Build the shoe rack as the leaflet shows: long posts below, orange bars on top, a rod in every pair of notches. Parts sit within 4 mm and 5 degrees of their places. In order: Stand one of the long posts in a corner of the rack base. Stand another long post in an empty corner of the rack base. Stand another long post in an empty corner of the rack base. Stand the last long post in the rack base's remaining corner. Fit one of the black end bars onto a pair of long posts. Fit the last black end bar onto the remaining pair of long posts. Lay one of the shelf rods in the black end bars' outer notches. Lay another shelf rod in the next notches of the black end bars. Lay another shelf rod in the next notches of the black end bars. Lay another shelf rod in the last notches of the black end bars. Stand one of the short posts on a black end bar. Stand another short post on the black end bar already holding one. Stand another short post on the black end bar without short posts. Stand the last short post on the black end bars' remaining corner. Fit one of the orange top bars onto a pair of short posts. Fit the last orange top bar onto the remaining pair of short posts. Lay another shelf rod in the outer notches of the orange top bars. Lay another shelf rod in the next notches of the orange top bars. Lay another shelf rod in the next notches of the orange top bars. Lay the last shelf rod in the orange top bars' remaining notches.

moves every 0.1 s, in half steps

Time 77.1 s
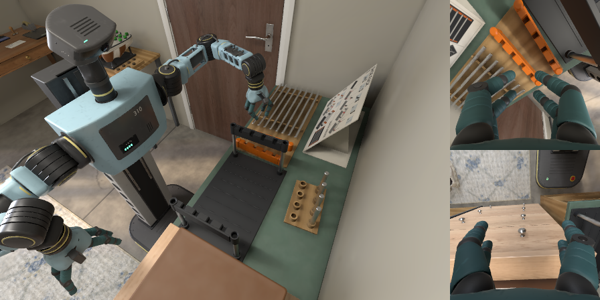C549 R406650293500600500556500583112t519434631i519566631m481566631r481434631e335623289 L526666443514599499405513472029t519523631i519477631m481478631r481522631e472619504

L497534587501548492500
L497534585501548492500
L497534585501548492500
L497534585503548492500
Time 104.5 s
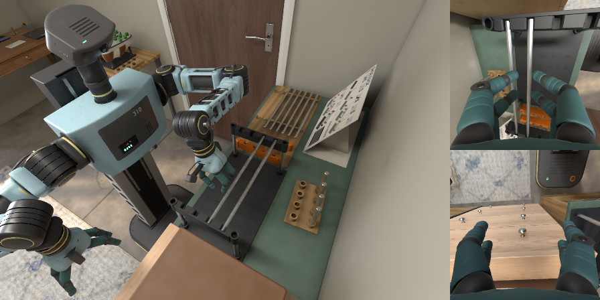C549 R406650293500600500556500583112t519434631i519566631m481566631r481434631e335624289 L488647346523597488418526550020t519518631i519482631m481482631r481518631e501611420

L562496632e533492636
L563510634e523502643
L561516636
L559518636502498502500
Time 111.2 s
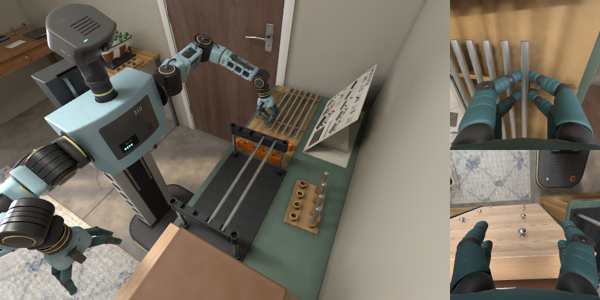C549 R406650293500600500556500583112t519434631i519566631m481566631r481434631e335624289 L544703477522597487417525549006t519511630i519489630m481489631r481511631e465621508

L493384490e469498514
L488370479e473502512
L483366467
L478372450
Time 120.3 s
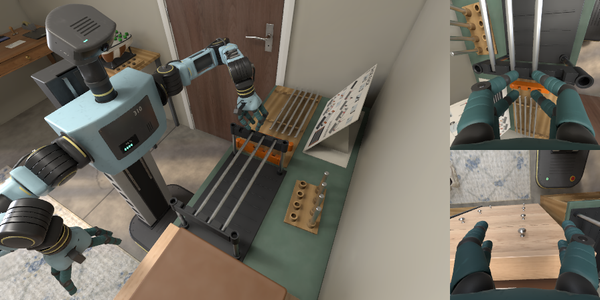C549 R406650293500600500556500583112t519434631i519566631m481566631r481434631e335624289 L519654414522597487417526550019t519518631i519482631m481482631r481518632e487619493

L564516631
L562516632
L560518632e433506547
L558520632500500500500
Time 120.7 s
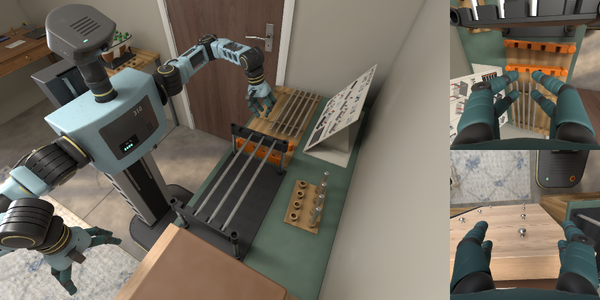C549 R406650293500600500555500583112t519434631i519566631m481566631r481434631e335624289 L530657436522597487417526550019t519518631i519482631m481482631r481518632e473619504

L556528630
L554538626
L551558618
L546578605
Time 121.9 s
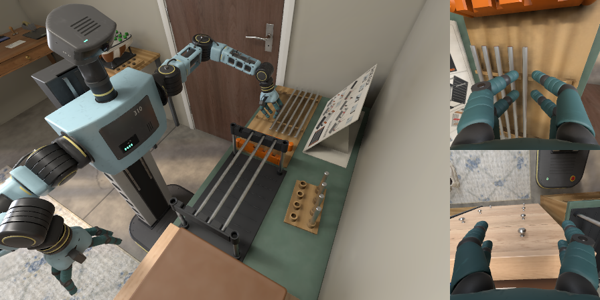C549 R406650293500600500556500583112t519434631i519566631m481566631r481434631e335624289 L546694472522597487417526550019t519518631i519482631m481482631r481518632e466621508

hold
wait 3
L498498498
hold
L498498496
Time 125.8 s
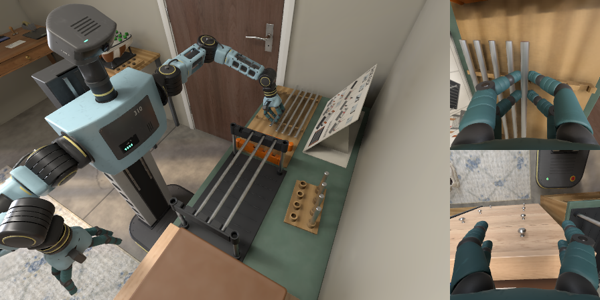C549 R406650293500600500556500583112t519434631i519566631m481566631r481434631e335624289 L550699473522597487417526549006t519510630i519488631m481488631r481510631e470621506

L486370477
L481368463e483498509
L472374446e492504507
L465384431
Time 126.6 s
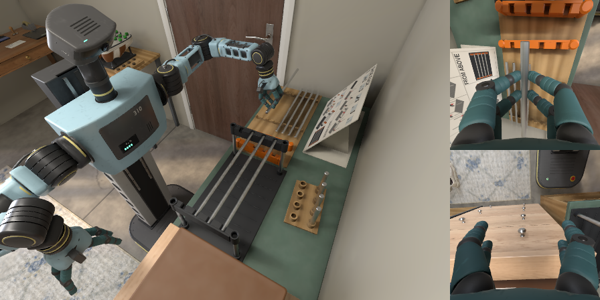C549 R406650293500600500556500583112t519434631i519566631m481566631r481434631e335624289 L540663452522597487417526549006t519510630i519488631m481488631r481510631e468620506

L436464379
L432474377
L430480377
L428480377
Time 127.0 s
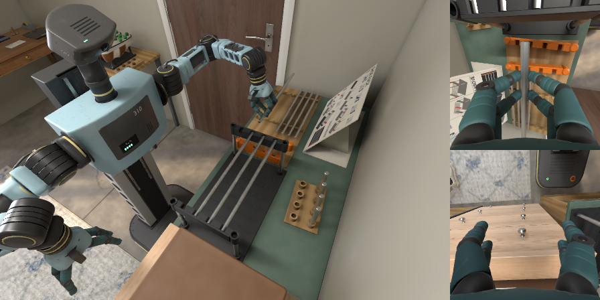C549 R406650293500600500556500583112t519434631i519566631m481566631r481434631e335624289 L529657432522597487417526549006t519510630i519488631m481488631r481510631e476620502

L426482377
L424482377498502502500
L420482380t500488495e572488424
L419482382
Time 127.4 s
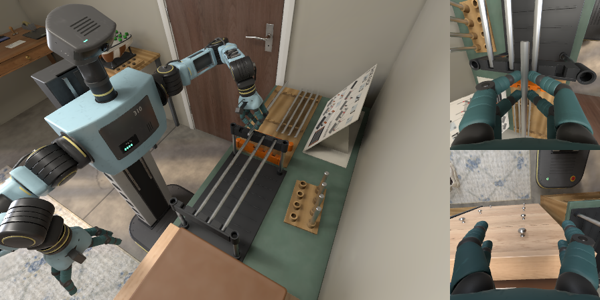C549 R406650293500600500556500583112t519434631i519566631m481566631r481434631e335624289 L517655412522597487417525549006t519510630i519488631m481488631r481510631e489619491

L417482386
L415482386
L413484388
L413484388
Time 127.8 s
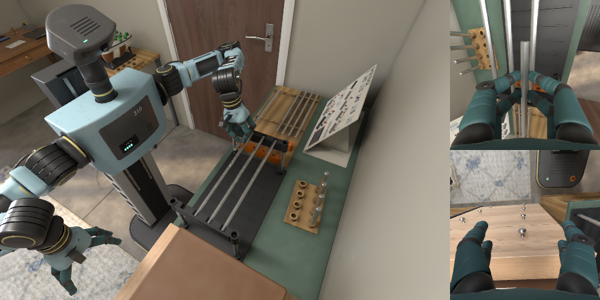C549 R406650293500600500556500583112t519434631i519566631m481566631r481434631e335624289 L504652392522597487417525549006t519510630i519488631m481488631r481510631e500616473

L409484391e540474367
L407482393e525466360
L406482395
L404482397
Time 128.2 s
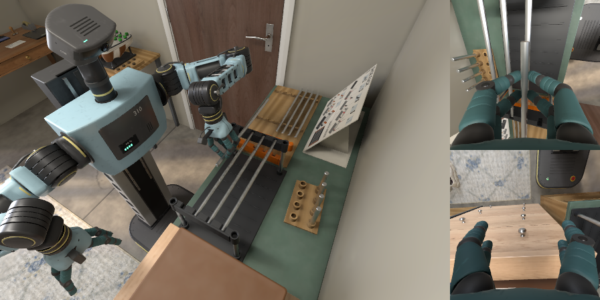C549 R406650293500600500556500583112t519434631i519566631m481566631r481434631e335624289 L489649374522597487417525549006t519510630i519488631m481488631r481510631e506611450

L402482399
L402484401
L400494403
L405508409
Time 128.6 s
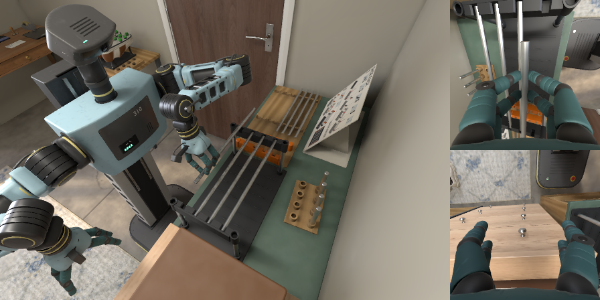C549 R406650293500600500556500583112t519434631i519566631m481566631r481434631e335624289 L473647357522597487417525549006t519510630i519488631m481488631r481510631e502607427

L424536430e465500408
L450556454
L474550480
L490530495
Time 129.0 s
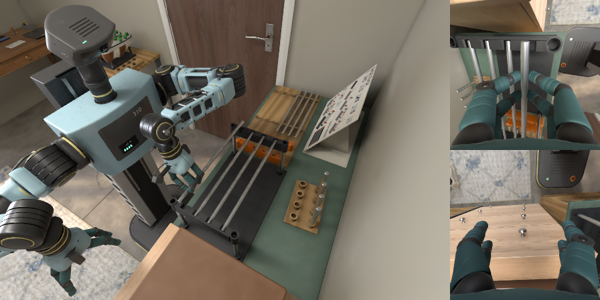C549 R405650293500600500556500583112t519434631i519566631m481566631r481434631e335624289 L463654347522597487417525549006t519510630i519488631m481488631r481510631e498608414

hold
L500502502498500500500
hold
hold
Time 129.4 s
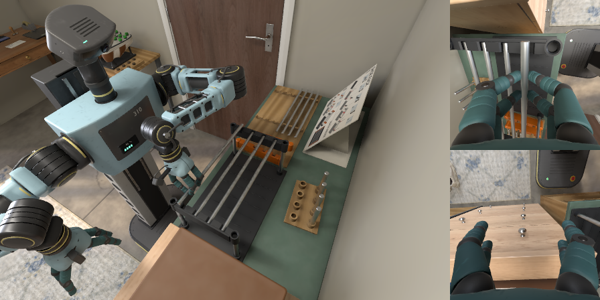C549 R406650293500600500555500583112t519434631i519566631m481566631r481434631e335624289 L463655347521597486417525549006t519510630i519488631m481488631r481510631e498608414

L500508504498500500500
L500516504498498500500t500489495i500522488r500478488
L500520504
L500518504
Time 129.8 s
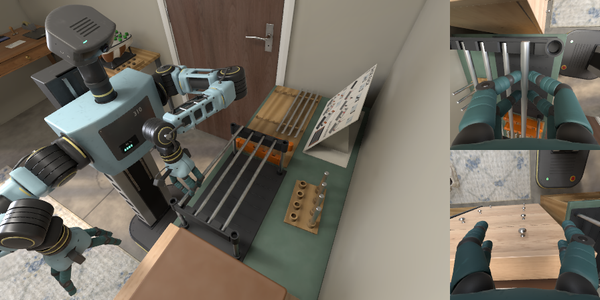C549 R406650293500600500556500583112t519434631i519566631m481566631r481434631e335624289 L463657347521597485416526548006t519510630i519488631m481488631r481510631e498610415

L502516506
L502514506
L502516506
L500516504502500498500
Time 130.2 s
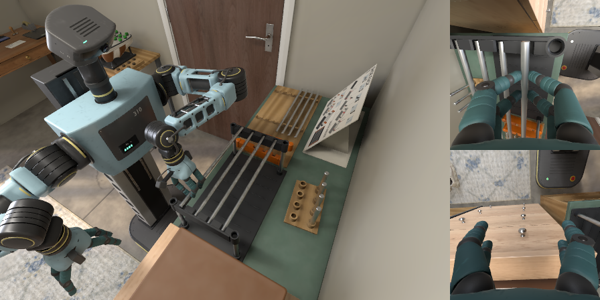C549 R406650293500600500556500583112t519434631i519566631m481566631r481434631e335624289 L463660347521597485416526548006t519511630i519489630m481488631r481510631e499611415

L500518504504500498500
L498520502506500498500
L498520502
L498518502504500498500
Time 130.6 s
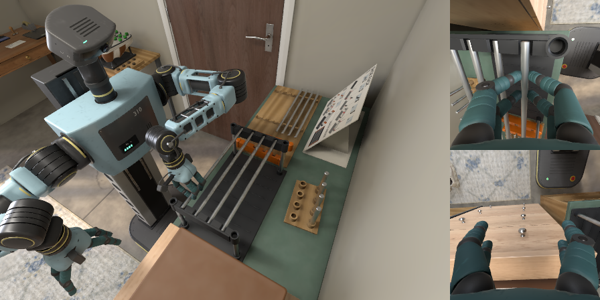C549 R406650293500600500556500583112t519434631i519566631m481566631r481434631e335624289 L463664347522597488416525548006t519511630i519489630m481488631r481510631e498612414

hold
hold
hold
hold
Lt500489496m500523487
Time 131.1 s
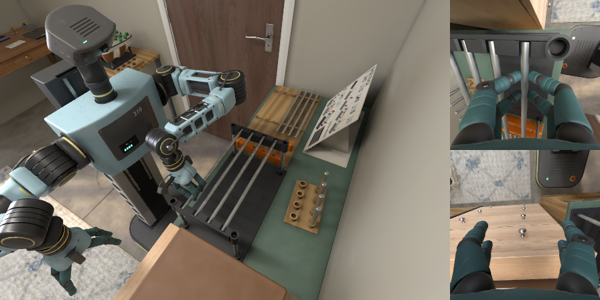C549 R406650293500600500556500583112t519434631i519566631m481566631r481434631e335624289 L463665347523597489416526549006t519511630i519489630m481488631r481510631e498613413

hold
L500500506
hold
hold
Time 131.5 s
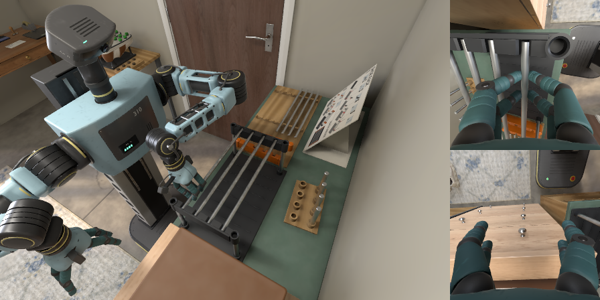C549 R406650293500600500556500583112t519434631i519566631m481566631r481434631e335624289 L463665348523597488416526549006t519511630i519489630m481488631r481510631e498613414

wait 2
Lt500494498i500511496m500512495r500488495
Lt500501500i500501500m500499500r500501500
Lt500502500i500498500m500498500r500502500
Lt500504500i500496500m500496500r500504500
Lt500510500i500490500m500490500r500512500
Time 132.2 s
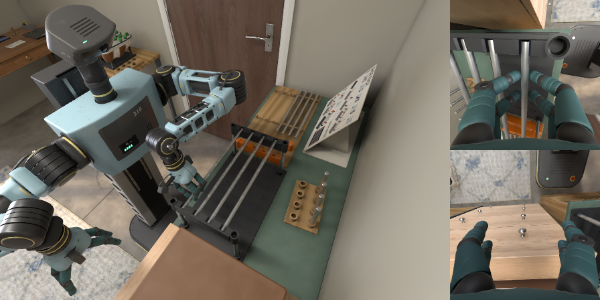C549 R406650293500600500556500583112t519434631i519566631m481566631r481434631e335624289 L463665348523597489416526549013t519514631i519485631m481485631r481514631e498613414

Lt500512500i500486500m500488500r500514499
Li500491500m500492500r500510499
Lt500504500m500496500
Lr500501500
hold
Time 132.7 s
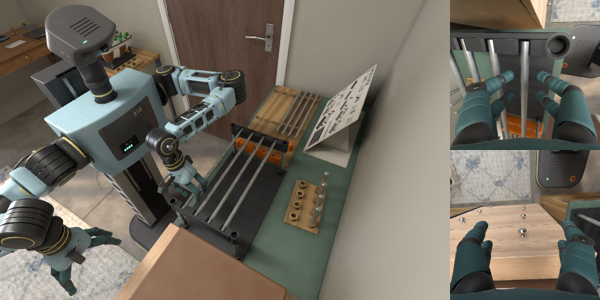C549 R406650293500600500556500583112t519434631i519566631m481566631r481434631e335624289 L463665348523597489416526549034t519525631i519475631m481475631r481525631e498613414

L498482504
L496452506
L509420507498496500500
L531398510494488500500e504454528
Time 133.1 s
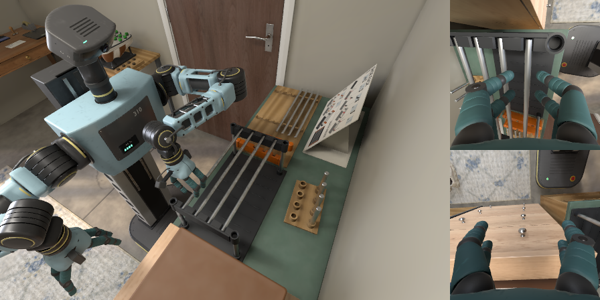C549 R406650293500600500556500583112t519434631i519566631m481566631r481434631e335624289 L463659348523597489416526548034t519525631i519475631m481475631r481525631e498610414

L567408515490478503500
L602438520486468503500
L628476524482460505500
L640502525480456506500
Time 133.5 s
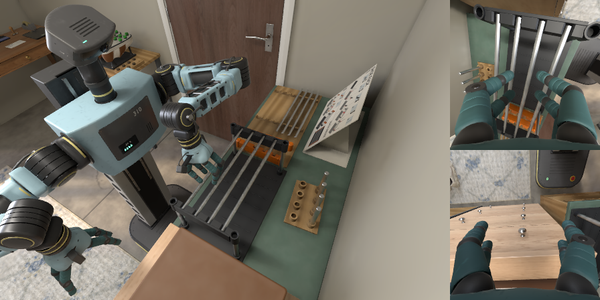C549 R406650293500600500555500583112t519434631i519566631m481566631r481434631e335624289 L480647351523596485408527529034t519525631i519475631m481475631r481525631e502607424

L645516527480454506500
L645520527480454506500
L645522527480454506500
L645522527480454504500e509524563
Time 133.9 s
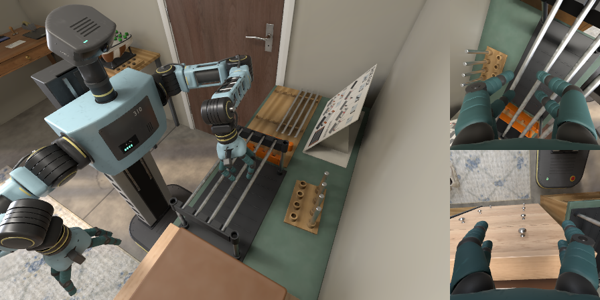C549 R406650293500600500555500583112t519434631i519566631m481566631r481434631e335624289 L505650355523595480403524501034t519525631i519475631m481475631r481525631e506612438

L645522527480452504500e504518556
L645522527480452504500
L645522527480454504500
L645522527480454504500
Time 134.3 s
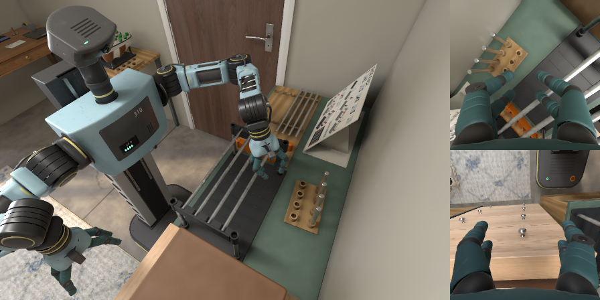C549 R406650293500600500556500583112t519434631i519566631m481566631r481434631e335624289 L526654358526594477405520476034t519525631i519475631m481475631r481525631e506615446

L645522527480454504500
L643522527480454504500
L642522525478454504500
L642522525478454504500e502512478
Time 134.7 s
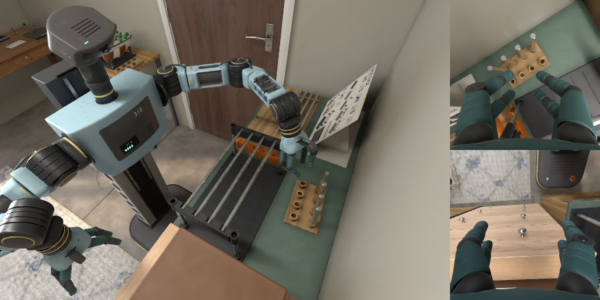C549 R406650293500600500556500583112t519434631i519566631m481566631r481434631e335624289 L553658363529592473416512447034t519525631i519475631m481475631r481525631e506619447

L642522525478454504500e501508466
L642524525480454504500
L626536522482458503500
L596556517486468501500
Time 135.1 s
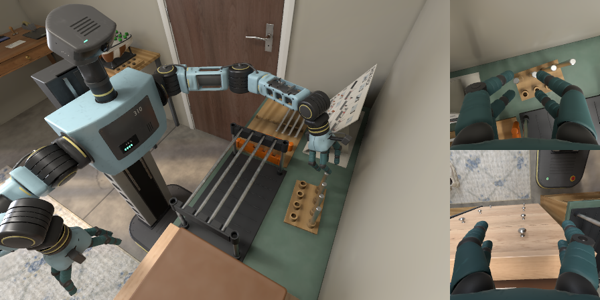C549 R406650293500600500555500583112t519434631i519566631m481566631r481434631e335624289 L576663366532590471432501427034t519525631i519475631m481475631r481525631e506620440

L559558509492480499500
L529542506
hold
L502506502500498498500
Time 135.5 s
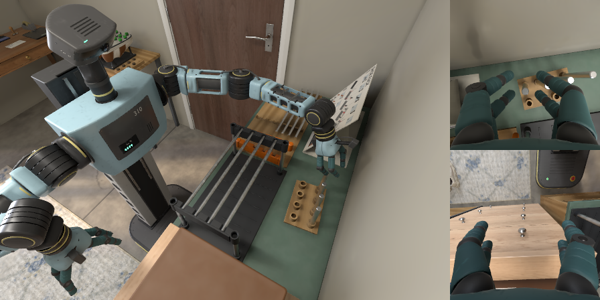C549 R406650293500600500556500583112t519434631i519566631m481566631r481434631e335624289 L582669367534589471436500423034t519525631i519475631m481475631r481525631e506624435

L498500500
hold
L498502500
L498514500
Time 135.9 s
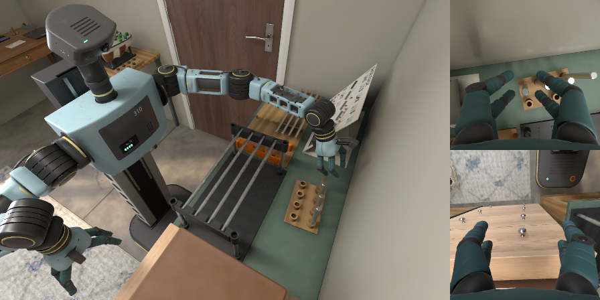C549 R406650293500600500556500583112t519434631i519566631m481566631r481434631e335624289 L582669367535589472437500423034t519525631i519475631m481475631r481525631e506624435

L498528500
L498536500
L498534500
L496532500
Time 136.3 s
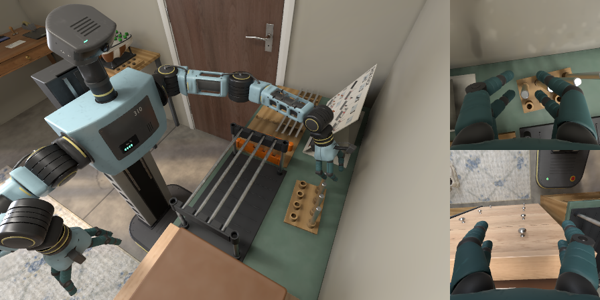C549 R406650293500600500556500583112t519434631i519566631m481566631r481434631e335624289 L582674367535589472437500423034t519525631i519475631m481475631r481525631e505626434

L498528502
L498520502
hold
hold
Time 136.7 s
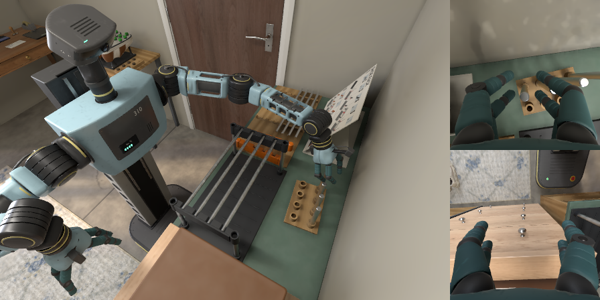C549 R406650293500600500556500583112t519434631i519566631m481566631r481434631e335624289 L582678367535589472437500423034t519525631i519475631m481475631r481525631e505628434

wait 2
Lt500498500i500502500m500509501r500492501
Lm500518494r500482494
Li500502500m500518494r500482494
Lm500518493r500482493
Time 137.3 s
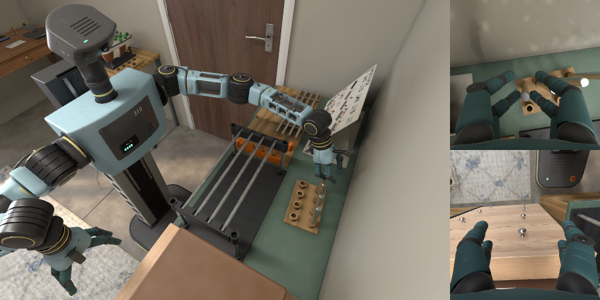C549 R406650293500600500556500583112t519434631i519566631m481566631r481434631e335624289 L582678367535589472437500423030t519523631i519477631m481486629r481514629e505628434

Lm500517492r500483492
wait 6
L496498500
hold
hold
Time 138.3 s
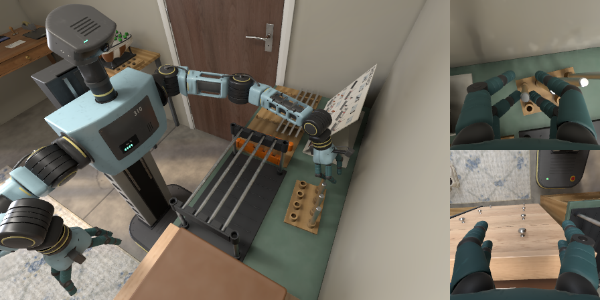C549 R406650293500600500556500583112t519434631i519566631m481566631r481434631e335624289 L582678367535589472437500423030t519523631i519477631m481487629r481513629e505628434

hold
L498472502
L496444502
L494408502
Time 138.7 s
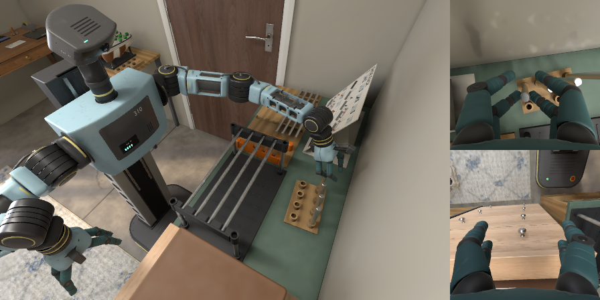C549 R406650293500600500556500583112t519434631i519566631m481566631r481434631e335624289 L581673367535589472437500423030t519523631i519477631m481487629r481513629e505627434

Re502500498 L490384501e502448500
L482370499e498440502
L472366496500504500500
L455370491500506500500
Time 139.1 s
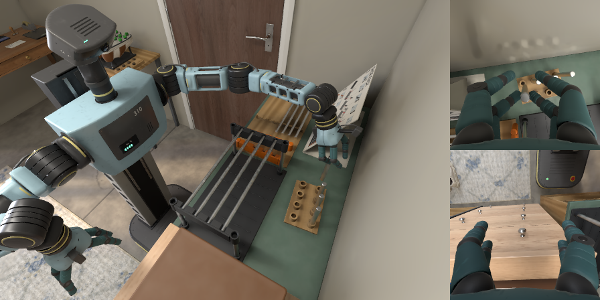C549 R406650293500600500556500583112t519434631i519566631m481566631r481434631e335624289 L578652366535589471436500423030t519523631i519477631m481487629r481513628e506618435

L439376489500510500500
L417392484500512500500
L400406480500514502500
L386428475500516502500e498474526
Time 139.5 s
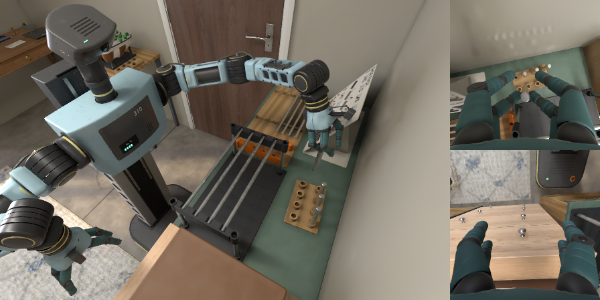C549 R406650293500600500556500583112t519434631i519566631m481566631r481434631e335624289 L565635363533589469431501428030t519523631i519477631m481487629r481513628e506611440

L375446472500518502500e498478524
L367464472500520502500
L363478470500520502500
L363488470500522504500
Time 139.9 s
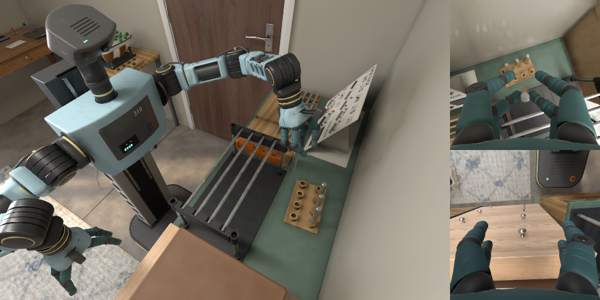C549 R406650293500600500556500583112t519434631i519566631m481566631r481434631e335624289 L546629358531589466424501434030t519523631i519477631m481487629r481513628e505608444

L361494471500522504500
L361496471500522504500
L361496471500520502500e499494486
L361496469500520502500e497486482
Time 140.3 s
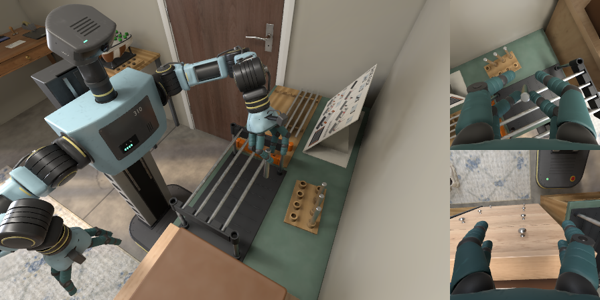C549 R406650293500600500556500583112t519434631i519566631m481566631r481434631e335624289 L521627352526589462417501445030t519523631i519477631m481487629r481513628e505608444

L361498469500522504500
L361498469500522504500
L361498471500522504500
L361496471500522502500
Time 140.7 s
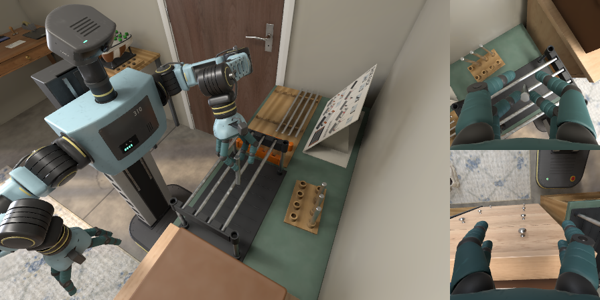C549 R406650293500600500556500583112t519434631i519566631m481566631r481434631e335624289 L498627347520589459411500455030t519523631i519477631m481487629r481513628e504605439

L361496469500522502500
L361496469500522502500
L361496469500520502500
L363496470500520502500e475476432
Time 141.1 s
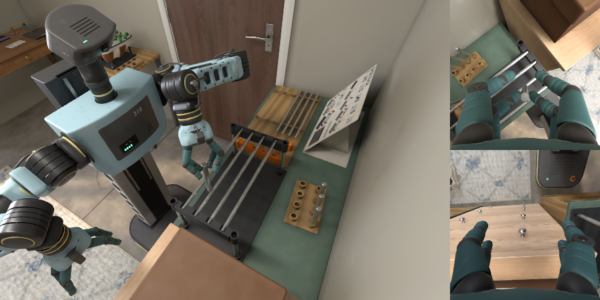C549 R406650293500600500556500583112t519434631i519566631m481566631r481434631e335624289 L478626342516589458406500465030t519523631i519477631m481487629r481513628e502603429

L365496472500520502500e471474432
L384496477498518502500
L406498481498514502500
L443498490498510502500
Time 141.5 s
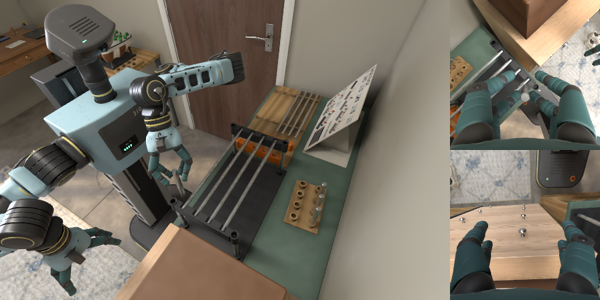C549 R405650293500600500556500583112t519434631i519566631m481566631r481434631e335624289 L456626337511589456403500475030t519523631i519477631m481487629r481513628e497599419

hold
L492498503
hold
hold
hold
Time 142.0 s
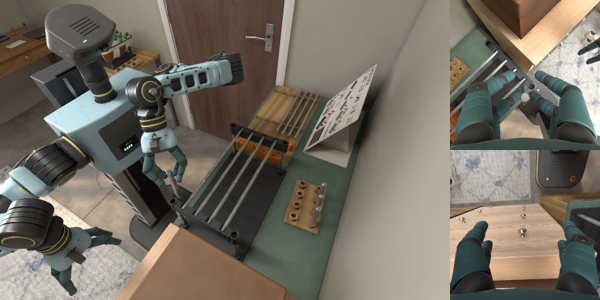C549 R406650293500600500555500583112t519434631i519566631m481566631r481434631e335624289 L455626336510589456403499477030t519523631i519477631m481487629r481513628e496598417

L486500499502500500500
L476500498
L468502496
L468504496
